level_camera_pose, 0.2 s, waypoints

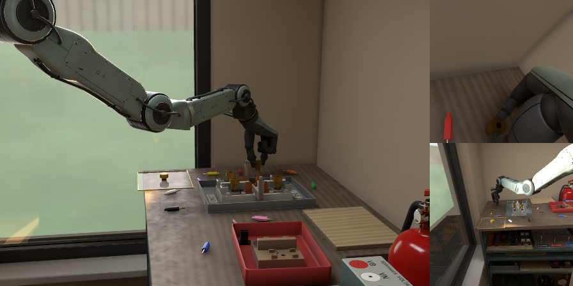R 145 447 1671, 0 100 -1, 74 0 67, 10, tips 19 35 148, 21 75 150, 8 53 81, -13 49 73. Base. Camera 500, 0 22 97, 100 0 0
R536612668500600499574500567010t500500500i500500500m500500500r500500500 B500500500

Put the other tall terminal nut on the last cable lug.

R537608662500600499562500579000t502515496i502486496m500500497r500501498
